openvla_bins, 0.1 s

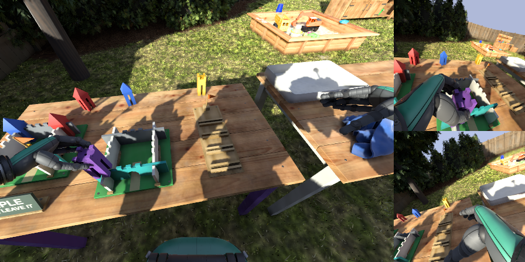R 336 -46 365, -81 26 53, 18 -75 64, 96, tips 15 -12 123, 21 106 124, 4 106 125, -13 107 122, -28 104 102. L -311 70 425, 75 31 58, 16 77 -62, 39, tips 17 -15 125, 22 -70 125, 5 -70 126, -13 -86 122, -28 -88 109. Base. Head 0 41. Camera 550, 0 -64 -77

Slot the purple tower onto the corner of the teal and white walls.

128 128 128 128 128 128 255 128 128 128 128 128 128 128 128 128 128 128 128 128 128 128 128 130 131 128 128 128 66 128 128 128 128 128 128 128 128 128 128 128 128 128 128 128 128 128 128 128 128
